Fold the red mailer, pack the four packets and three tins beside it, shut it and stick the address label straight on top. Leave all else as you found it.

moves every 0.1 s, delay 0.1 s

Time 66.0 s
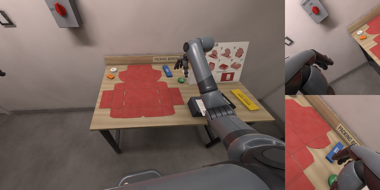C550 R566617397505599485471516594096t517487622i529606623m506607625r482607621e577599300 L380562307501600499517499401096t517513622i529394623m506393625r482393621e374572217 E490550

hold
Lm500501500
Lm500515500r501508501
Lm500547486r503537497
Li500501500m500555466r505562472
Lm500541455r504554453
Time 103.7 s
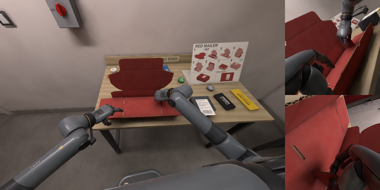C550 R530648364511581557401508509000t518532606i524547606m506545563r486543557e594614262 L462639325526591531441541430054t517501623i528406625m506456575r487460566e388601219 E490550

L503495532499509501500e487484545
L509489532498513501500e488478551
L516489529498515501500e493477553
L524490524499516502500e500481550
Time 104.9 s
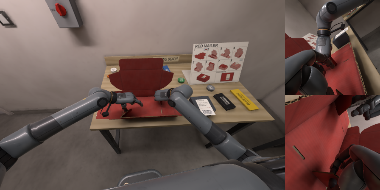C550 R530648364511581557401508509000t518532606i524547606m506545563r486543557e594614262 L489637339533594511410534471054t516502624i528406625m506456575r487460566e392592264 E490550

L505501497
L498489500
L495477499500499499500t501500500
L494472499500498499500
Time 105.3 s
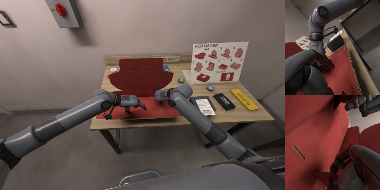C550 R530648364511581557401508509000t518532606i524547606m506545563r486543557e594614262 L493637334532594508408533477052t517499624i528406625m506456575r487460566e393592265 E490550

L494474499t501501500
L496485501t500502500
L499495502
hold
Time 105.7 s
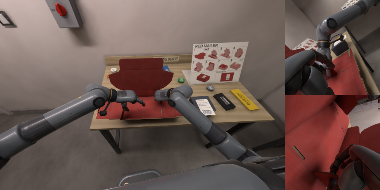C550 R530648364511581557401508509000t518532606i524547606m506545563r486543557e594614262 L491627333532594509409534475053t517500624i528406625m506456575r487460566e389588263 E490550

hold
hold
hold
L500502503
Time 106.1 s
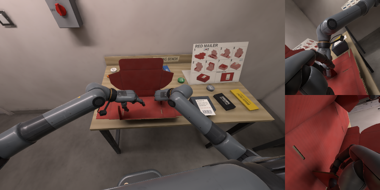C550 R530648364511581557401508509000t518532606i524547606m506545563r486543557e594614262 L491626333532594509409534475054t517502624i528406625m506456575r487460566e389588263 E490550

L500503505
hold
hold
hold
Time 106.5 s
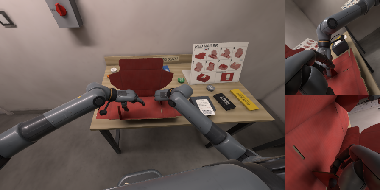C550 R530648364511581557401508509000t518532606i524547606m506545563r486543557e594614262 L491627333533594509409534475054t517502624i528406625m506456575r487460566e389588264 E490550

L480502511501498502500
L460501519502496505500
L452501522503495506500
L453501522503496506500
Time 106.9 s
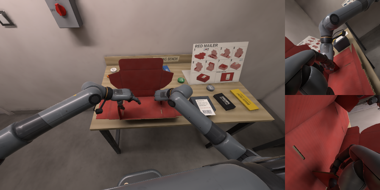C550 R530648364511581557401508509000t518532606i524547606m506545563r486543557e593614262 L485627336530595511409532474054t517502624i528406625m506456575r487460566e387586262 E490550

L453500523503496507500
L454500523503496507500
L454501522503496507500
L454501522503496506500e493487496
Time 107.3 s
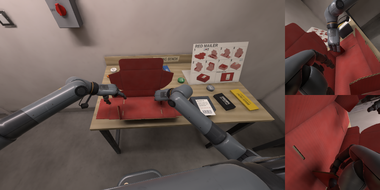C550 R530648364511581557401508509000t518532606i524547606m506545563r486543557e594614262 L462627346519597518408524469054t517502624i528406625m506456575r487460566e382580258 E490550

L453501523503496506500
L454501523503495507500
L457502522503495506500
L462505523503496506500
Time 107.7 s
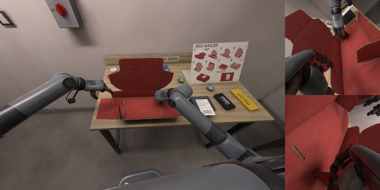C550 R530648364511581557401508509000t518532606i524547606m506545563r486543557e594614262 L442627355508597524408517464054t517502624i528406625m506456575r487460566e380576257 E490550

L476513523
L490519524
L498523525
L500524525
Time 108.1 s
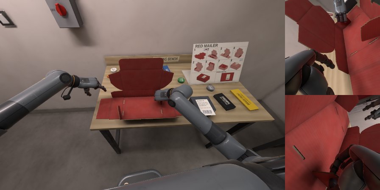C550 R530648364511581557401508509000t518532606i524547606m506545563r486543557e594614262 L431630363503596527409513462054t517502624i528406625m506456575r487460566e383578261 E490550

L501525525
L502524524
L509519518
L516514510
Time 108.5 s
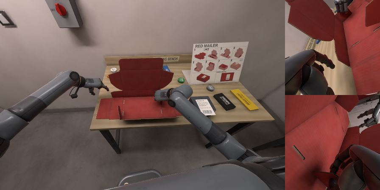C550 R530648364511581557401508509000t518532606i524547606m506545563r486543557e594614262 L431642374503596527409513462054t517502624i528406625m506456575r487460566e391583270 E490550

R502512501 L522509501
L523507493e497501495
L516505483
L508503474
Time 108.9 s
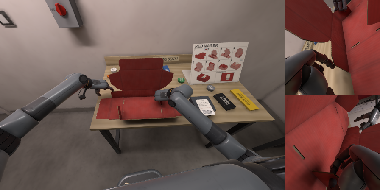C550 R530648364511581557401508509000t518532606i524547606m506545563r486543557e594614262 L439645374503596527409513462054t517502624i528406625m506456575r487460566e393585271 E490550

L508503471500500500500
L511503472
L517503476
L523502480
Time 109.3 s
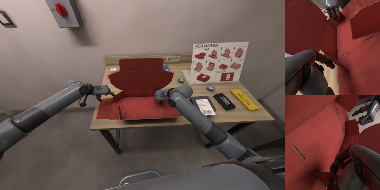C550 R531648364511581557401508509000t518532606i524547606m506545563r486543557e594614262 L443646362502596527409513461054t517502624i528406625m506456575r487460566e387584262 E490550

L528502485
L528502490i500500499
L518502495
L508502499500501500500
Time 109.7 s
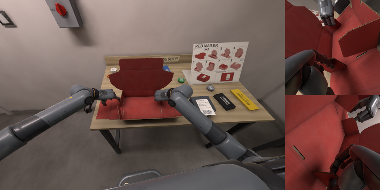C550 R530648364511581557401508509000t518532606i524547606m506545563r486543557e594614262 L452646355502596527409513461053t517502624i528407625m506456575r487460566e386586259 E490550

hold
Li501495500
Li501494500
Li501494499
L499500503t500498500i500500499
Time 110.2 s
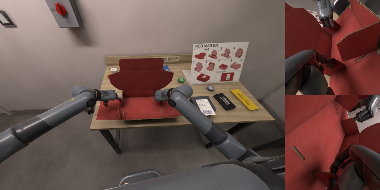C550 R531648364511581557401508509000t518532606i524547606m506545563r486543557e594614262 L455646354502596527409513461053t517502624i528408625m506456575r487460566e386587259 E490550

L488498503t500494498i500507492
L475496503t500490492i499512486
L467496504499500500500t500488486i499512486
L466497507497500499500t500489486i499509491
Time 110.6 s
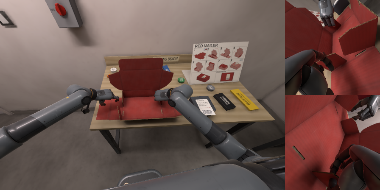C550 R530648364511581557401508509000t518532606i524547606m506545563r486543557e594614262 L448645354502596527409513462038t517492619i527419614m506456575r487460566e384585257 E490550

L468500514492500497500t500491491i500504497
L469504521487500495500t500497496i500503499
L473507522485500495500t500497499
L477510519487500495500t500497499i500503499
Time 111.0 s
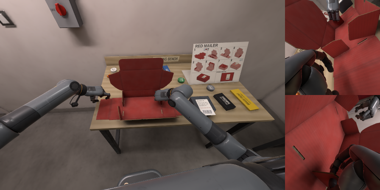C550 R530648364511581557401508509000t518532606i524547606m506545563r486543557e594614262 L434645359508599514409513460025t518483608i526426609m506456575r487460566e385582261 E490550

L486515512492500497500t500498500i500501500
L494518506t500498500i500503500m500500499
L498513502t500500501i500499501m500500501
Lm500500501
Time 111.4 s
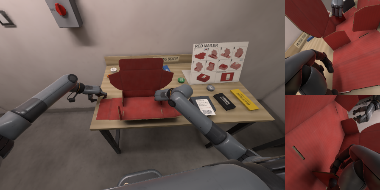C550 R530648364511581557401508509000t518532606i524547606m506545563r486543557e594614262 L430650363512599505410513459022t518480607i526428609m506456575r487460566e391584269 E490550

Lt500501500
hold
hold
L501501502e504508498
Le509519496
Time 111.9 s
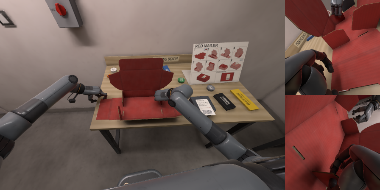C550 R530648364511581557401508509000t518532606i524547606m506545563r486543557e594614262 L429651363511599505410512459023t518481608i526427609m506456575r487460566e391584269 E490550

L501502502e514525495
Le516526496
Le519525497
Le521524498
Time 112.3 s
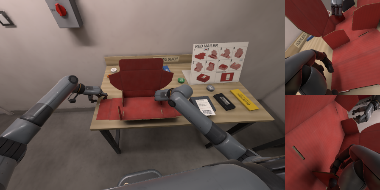C550 R530648364511581557401508509000t518532606i524547606m506545563r486543557e594614262 L429652363511599505410513459023t518481608i526427609m506456575r487460566e396594267 E490550

Le523522500
L501502502e525521502
Le519514502
hold
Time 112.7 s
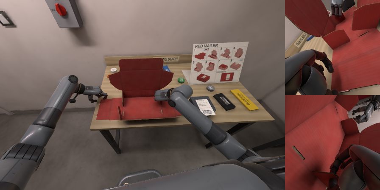C550 R530648364511581557401508509000t518532606i524547606m506545563r486543557e594614262 L429652363512599505410513459023t518481608i526426609m506456575r487460566e406604267 E490550

hold
hold
hold
L501513501
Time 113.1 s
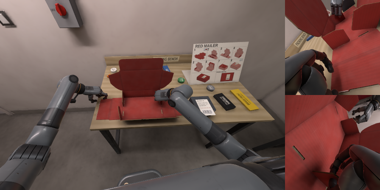C550 R530648364511581557401508509000t518532606i524547606m506545563r486543557e594614262 L429652363511599505410512459023t518481608i526426609m506456575r487460566e408605267 E490550

L502524500500499500500
L502523500
L500515501
L500508502
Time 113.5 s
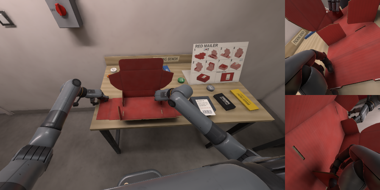C550 R530648364511581557401508509000t518532606i524547606m506545563r486543557e594614262 L430659362511599506410512458023t518481607i526426609m506456575r487460566e409607266 E490550

L501507502499500500500
Lt499501502
hold
L502507502
L505506502t498501502
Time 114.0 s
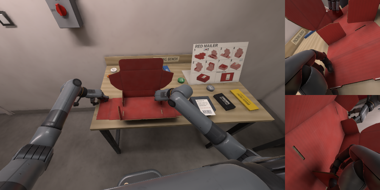C550 R530648364511581557401508509000t518532606i524547606m506545563r486543557e594614263 L430659363510599505410512458023t518480607i526426609m506456575r487460566e410606267 E490550

L508505502
R502512501 L509505502
L509505502
L509506502
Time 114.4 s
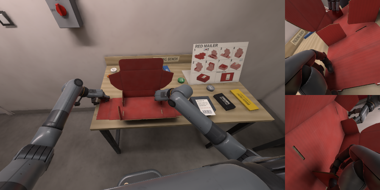C550 R531648364511581557401508509000t518532606i524547606m506545563r486543557e594614263 L431658363510599505410511458024t516482608i526426609m506456575r487460566e410607267 E490550

L510506502t501499501
L510506502
L509507502t503497500
hold
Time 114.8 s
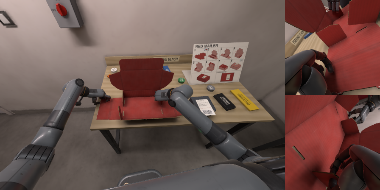C550 R531648364511581557401508509000t518532606i524547606m506545563r486543557e594614263 L433658363510599505410511458027t515485609i526426609m506456575r487460566e411607267 E490550

Lt504494499
hold
L505504502500500494500t505493499
L503501501500500490500t505492499
L502497501501500487500
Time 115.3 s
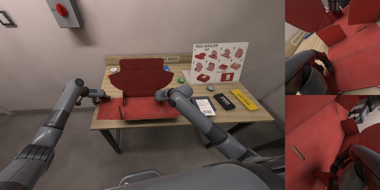C550 R531648364511581557401508509000t518532606i524547606m506545563r486543557e594614262 L433658363512599505410513458027t515485608i526426609m506456575r487460566e411607267 E490550

L503494501501500484500t505491498
R501512501 L503490501501500482500
L505487502501500482500t504490498
L507485502501500483500t504490498
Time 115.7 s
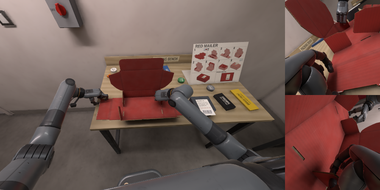C550 R531648364512581557401508509000t518532606i524547606m506545563r486543557e594614262 L432655362533594507415532458026t517484608i526426609m506456575r487460566e411606268 E490550

L509484503501500483500t504490498
L510484503500500483500t503492498
L513485502500500482500
L515486502501500482500
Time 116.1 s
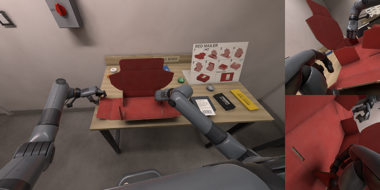C550 R531648364512581557401508509000t518532606i524547606m506545563r486543557e594614262 L434647363554584508425552458022t519480606i526426609m506456575r487460566e411605270 E490550

L516487503501500484500
L514488504500500488500t499499501
L515491503500500493500t499501502
L516495503500500497500t498502502m500500499
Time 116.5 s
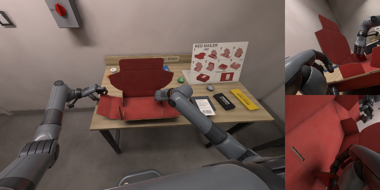C550 R531648364511581557401508509000t518532606i524547606m506545563r486543557e594614262 L440641363571569509439568459017t520475606i526426609m506456575r487460566e414606271 E490550

L516500502t499502501
L514505502r500500501
L511508502t500499500
L508507502t501499500
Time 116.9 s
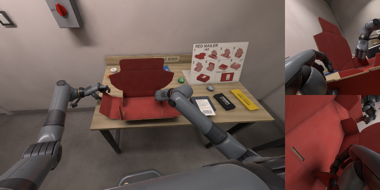C550 R531648364512581557401508509000t518532606i524547606m506545563r486543557e594614262 L445638363573568509441569459023t517480608i526426609m506455575r487460566e416608270 E490550

L507505502t501498499m500502499r500500501
R500512500
Lt502497499
Lt502496499
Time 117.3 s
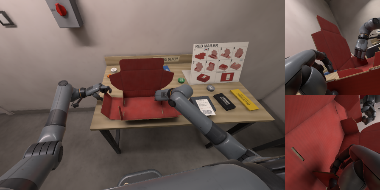C550 R531648364512581557401508509000t518532606i524547606m506545563r486543557e594614262 L446639363573568509440569460025t516483608i526426609m506455576r487460567e417608270 E490550

L506501498499500501500t503501500i501495500m500503498
L511495488499500508500t503508508i501490507
L516490481500501512500t503514514i501485515
R500512500 L517489484502504512500t503518514i501484514
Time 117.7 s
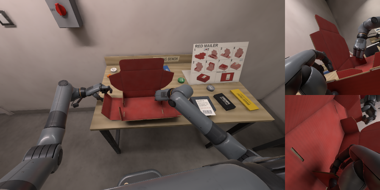C550 R531648364512581557401508509000t518532606i524547606m506545563r486543557e594614262 L448638361569572508436566459030t517486610i527421612m506457575r487460567e416610266 E490550

L516489491503507510500t504516508i501484507m500499501
L515490495503508509500t504512501i501489501
L517489497503507510500i501491498
L523485499502506514500t501505498
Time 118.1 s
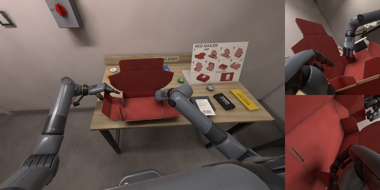C550 R531648364511581557401508509000t518532606i524547606m506545563r486543557e594614262 L453634356558581507425557467062t519507624i528401625m506457574r487460567e414612261 E490550

L530484502500504517500m500499500
L535486505499501518500t499502499i500499500
L538490507499500518500t499499500
L539493506499500515500t498498501
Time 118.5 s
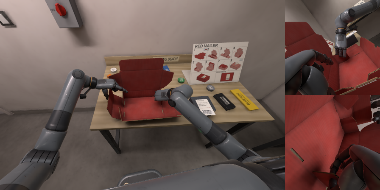C550 R531648364511581557401508509000t518532606i524547606m506545563r486543557e594614262 L465627355536593505410536474073t521515621i529394623m506456575r487460567e414610266 E490550

L537496505499500510500t498496501
L532499505500500505500t497495502
L518499504500500501500t498494502
L491495502500500497500t498494502
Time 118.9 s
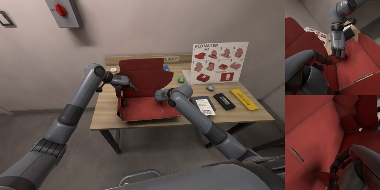C550 R531648364511581557401508509000t518532606i524547606m506545563r486543557e594614262 L480625356520598503406520474072t519514621i529395624m506456575r487460567e419607273 E490550

L471491501500500495500
L467489500500500495500
L471487500500500495500t499498500
L474487500500500495500t499500500
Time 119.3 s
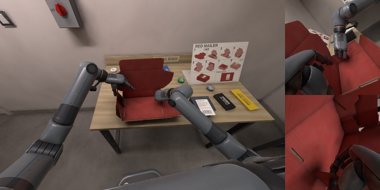C550 R531648364512581557401508509000t518532606i524547606m506545563r486543557e594614262 L473621356525597504407525474067t517509623i529395624m506456575r487460567e415607271 E490550

L479489500500500496500t499501499
L488495501t500502499
Lt501503499
hold
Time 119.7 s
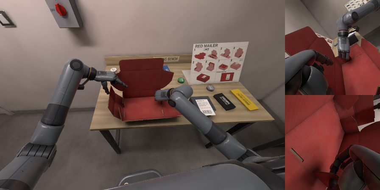C550 R531648364511581557401508509000t518532606i524547606m506545563r486543557e594614262 L464616355530595505408530474068t516510622i529395624m506456575r487460567e412606269 E490550

Lt501502500
hold
Lm500500501
Lm500499513r500501506
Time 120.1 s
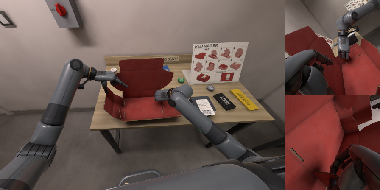C550 R531648364511581557401508509000t518532606i524547606m506545563r486543557e594614262 L464616355530595504408530474071t517513622i529395624m506456575r487460567e412606269 E490550

Li500499500m500487534r500496528
Lm500457546r498468550
Lm500446534r496441545
Lm500454514r495445523
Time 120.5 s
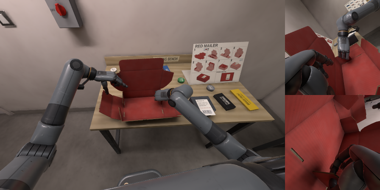C550 R531648364511581557401508509000t518532606i524547606m506545563r486543557e594614262 L464616355530595504408530474078t517513622i529395624m506442611r487455599e412606269 E490550

Lm500475501r497469505
Lm500489499r498484498
hold
L487507500500500498500m500498500
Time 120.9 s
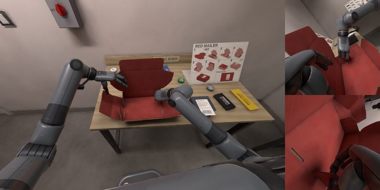C550 R531648364511581557401508509000t518532606i524547606m506545563r486543557e594614262 L464616355530595504408530474096t517513622i529395624m506395625r483399623e412606269 E490550

L466515496502500495500
L452520494503500494500
L449521494503500494500
L450521494502500494500
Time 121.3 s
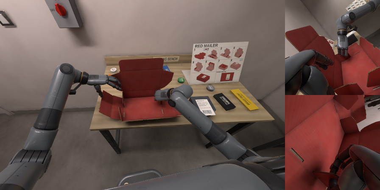C550 R531648364511581557401508509000t518532606i524547606m506545563r486543557e594614262 L452620354536593507410536475096t517513622i529395624m506393625r482393621e408607264 E490550

L451521494502500493500
L450522494503500493500
L450522494503500494500
L464516496501500496500
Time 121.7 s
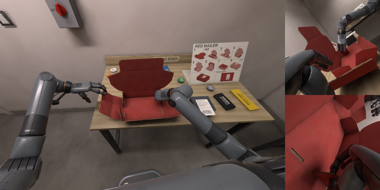C550 R531648364511581557401508509000t518532606i524547606m506545563r486543557e594614262 L431629350545588512415547476096t517513622i529395624m506393625r482393621e404608258 E490550

L485507500500500498500
L498502502
hold
hold
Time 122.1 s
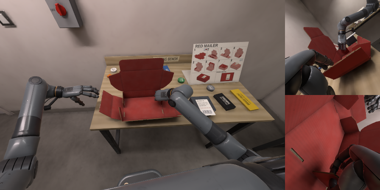C550 R531648364511581557401508509000t518532606i524547606m506545563r486543557e594614262 L421633349549586513417551477096t517513622i529395624m506393625r482393621e402606258 E490550

L499499498500499501500
L499496493500497501500
L500503492499497501500
L501515497498499503500
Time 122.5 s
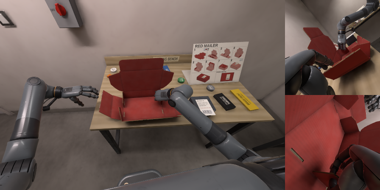C550 R531648364511581557401508509000t518532606i524547606m506545563r486543557e594614262 L421632347548587514417550476096t517513622i529395624m506393625r482393621e401607255 E490550

L502524502498500504500
L503526503498500504500
L513518502500500500500
L528506501502500494500
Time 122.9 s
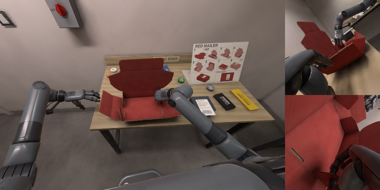C550 R531648364511581557401508509000t518532606i524547606m506545563r486543557e594614262 L422640346543589513415545474096t517513622i529395624m506393625r482393621e402609253 E490550

L539499500503500491500
L542497500503500489500
L536498498503497489500
L527499495501493490500
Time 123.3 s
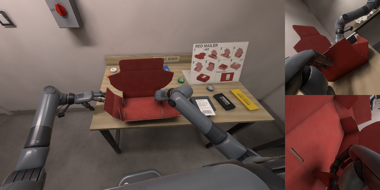C550 R531648364511581557401508509000t518532606i524547606m506545563r486543557e594614262 L437640345553583516421556475096t517513622i529396624m506393625r482393621e409614250 E490550

L521500492500490490500
L519500491500489490500i500497499
L518499491498489495500
L517497492495489501500i500497499
